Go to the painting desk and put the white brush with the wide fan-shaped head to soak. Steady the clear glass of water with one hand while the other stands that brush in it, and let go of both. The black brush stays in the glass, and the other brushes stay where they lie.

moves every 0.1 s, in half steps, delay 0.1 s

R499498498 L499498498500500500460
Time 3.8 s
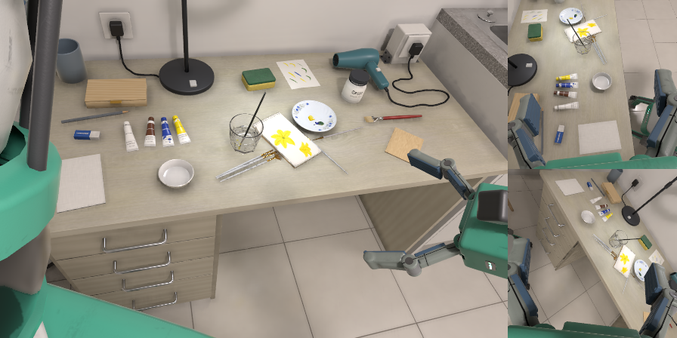C551 R549581304435552555547469583116e621595211 L430586379579559517533483407116e323548314

R499500502 L506502498500500500460
R499506511 L518510499501498502460
R499514525 L539524499502496501500
R499526540499500502500 L563540500503496503460
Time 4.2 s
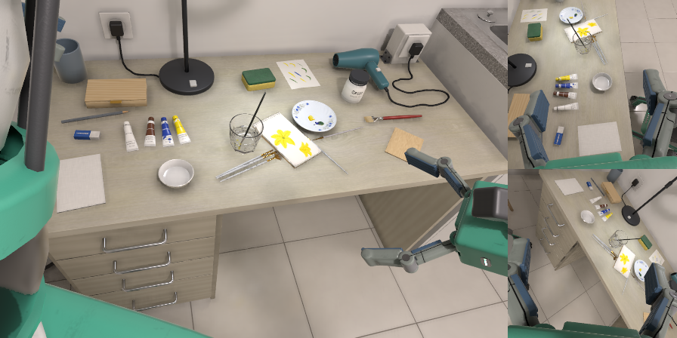C551 R549583307435552555546469583116e621593212 L434589379578559519534484408077e327545317

R501534552497502503500 L579552500503494503460
R501536558497502503500 L587558499503494503460e594442549
R498538557 L587562497503494503467e609442551
R498538557499502502500 L585564498504494505500
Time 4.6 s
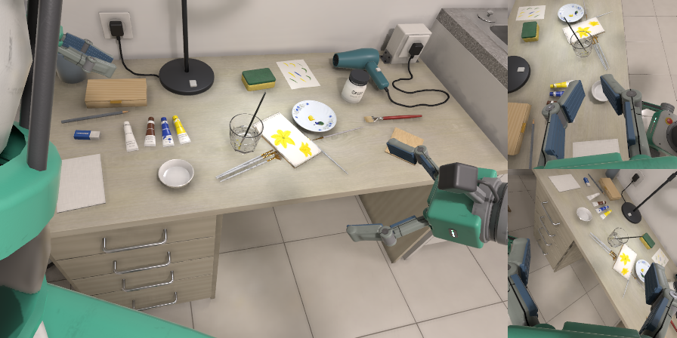C551 R549590317434552554547472584116e622587215 L450600380576561522538486408015e339536324

R498538557499502504500 L585568498506492505500
R496538557499502502500 L583570498505494503500
R496538557499502502500 L580570497503494503500
R494536558497502503500e499464559 L581568499503494503500
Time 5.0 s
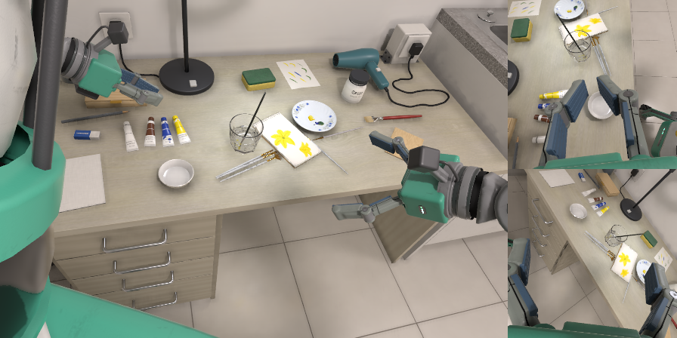C551 R549599330434552554548474584116e623577224 L468615379573563527542490410015e364529335

R494538558 L581570499505494503500e619520542
R494538558499502502500 L579572498505494503500
R492538557499502504500 L575574501503494503500
R492538557497502505500 L573576501503494503500
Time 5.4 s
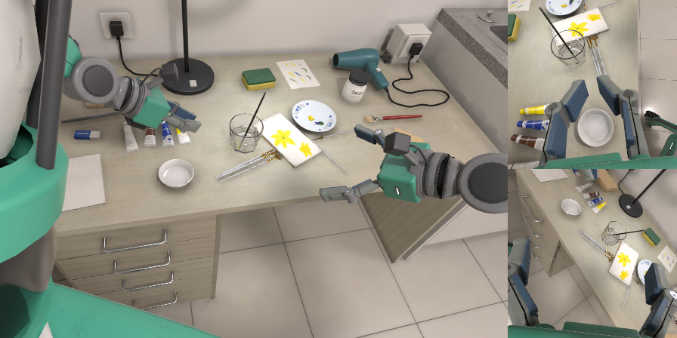C551 R549608343433551553550478584116e622570237 L486630379570564531546493412015e390532343

R492538557 L572578504505492503500
R490540557499502502500 L570580504506492505500e607562516
R489540555497502503500 L566582505504494505500e600568512
R489540555497502503500 L563584508503494503500
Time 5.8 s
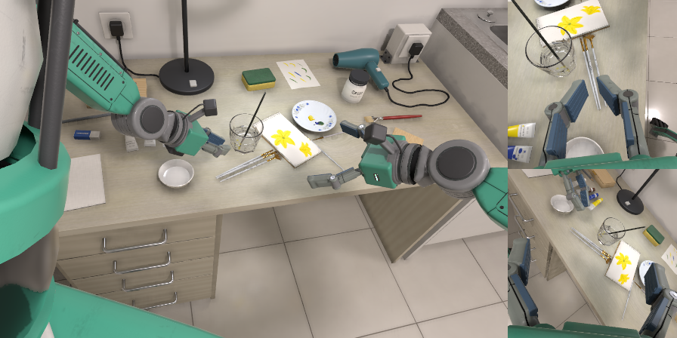C551 R547617355432551553551481584116e620569251 L502648380566566536550497414015e413543347

R488534550499502504500 L555578509505494503500
R487530541499502504500 L543570510505494503500e563572502
R490522530499502502500 L528552509e537560506
R493512519 L512534507e522542504
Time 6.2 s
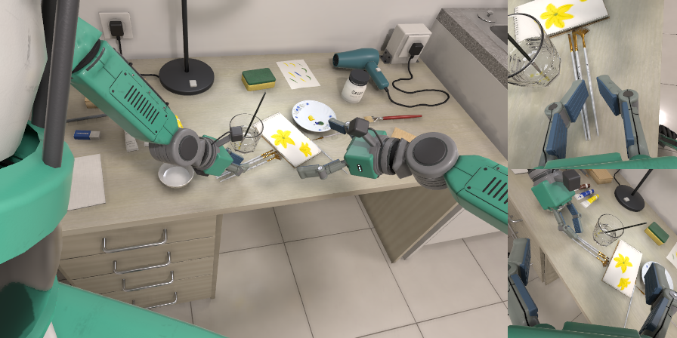C551 R546625366431550552552484584116e618572263 L513665382563567540554500416015e429558348

R495502510 L504514505500498500500e513526502
R496498501500500500500 Le505516503
hold
L498498499
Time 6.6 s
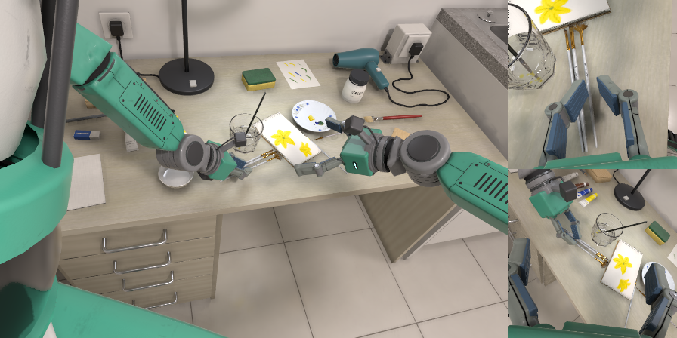C551 R545626368431550552552484584116e617574266 L514668383562567540554500416015e431563349

hold
hold
L498494499
R495494497 L498492499
R494494495
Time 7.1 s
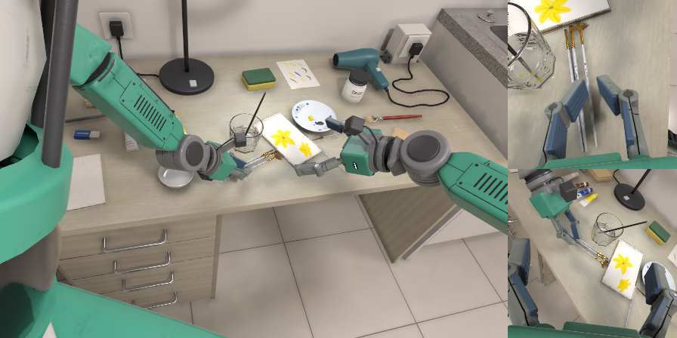C551 R545626368431550552552484584116e617574266 L514668383562567540554500416015e431563349

hold
hold
hold
L498498499
L498502499
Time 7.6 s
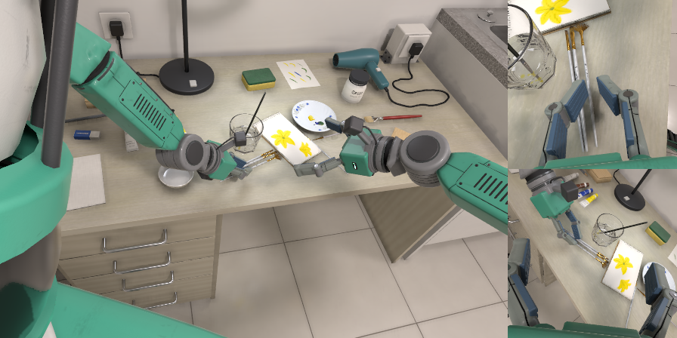C551 R545626367431550552552484584116e617573266 L514668383562567540554500416015e431563349

L498506501
L500508500
L500508500
R498496499 L500508500
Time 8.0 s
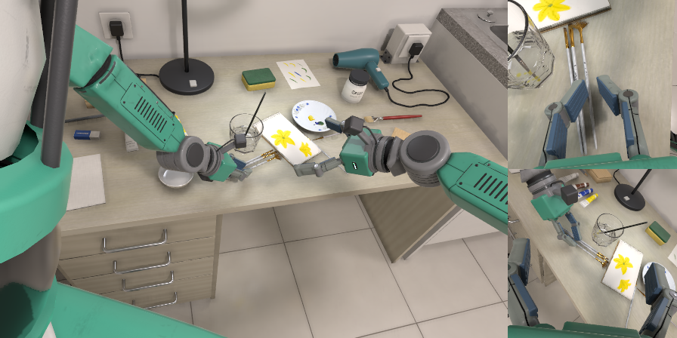C551 R545626367431550552552484584116e617573266 L514670384562567540554500416015e431564350

L498508499
L498508499
L498508499502500501500
L498510499
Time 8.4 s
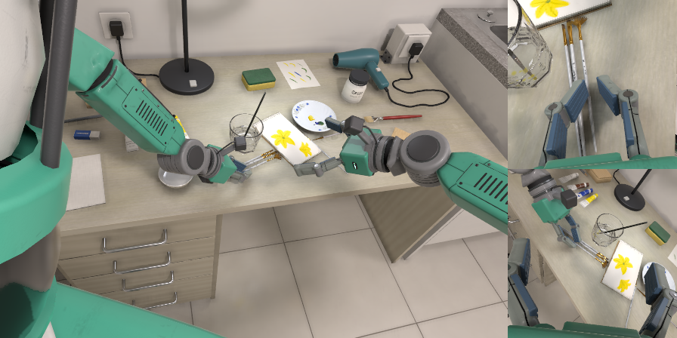C551 R545626367431550552552484584116e617573266 L515672384562567541554500416014e432566350

L498496499500500500500
hold
hold
hold
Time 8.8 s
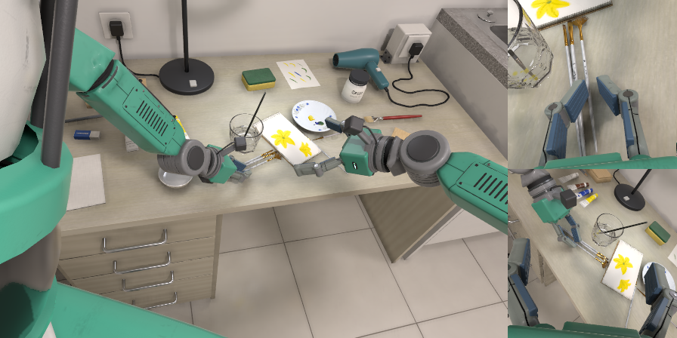C551 R545626368431550552552484584116e617573266 L514672384562567541555501416015e432566350

L499498498
hold
hold
L500498494
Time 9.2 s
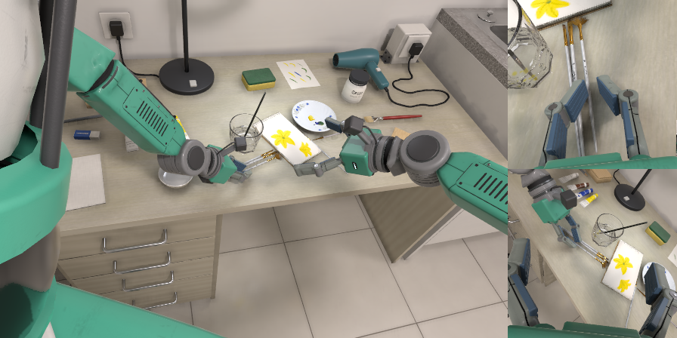C551 R545626367431550552552484584116e617573266 L515672384562567541555501416015e432566350

L503500489
L506500486
L506500486
L505496488
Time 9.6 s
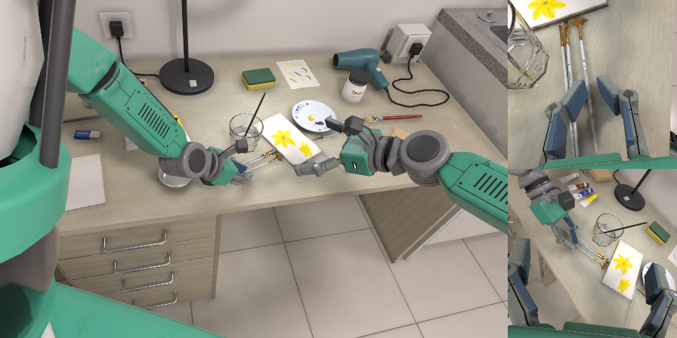C551 R545626367431550552552484584116e617573266 L516672382562566541555501416015e433566349

L500492494
L495492504
L491494511
L490500509
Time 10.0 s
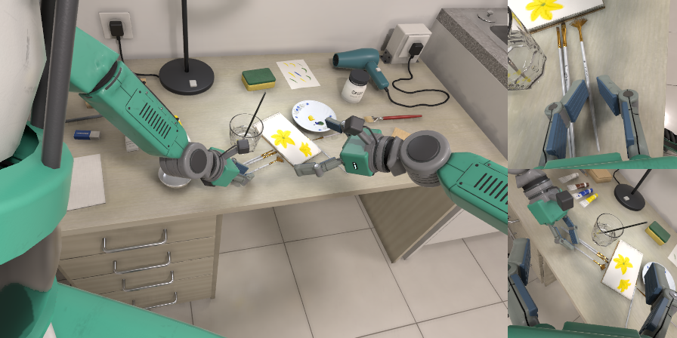C551 R545626367431550552552484584116e617573266 L516671382562567541554501416015e434565349

L495506504
L498508499
L499508498500502500485
hold
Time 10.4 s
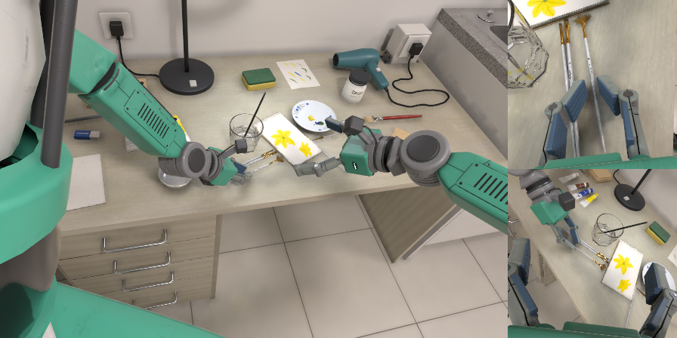C551 R545626367431550552552484584116e617573266 L515672383562567541554501416015e432567350

hold
hold
hold
hold
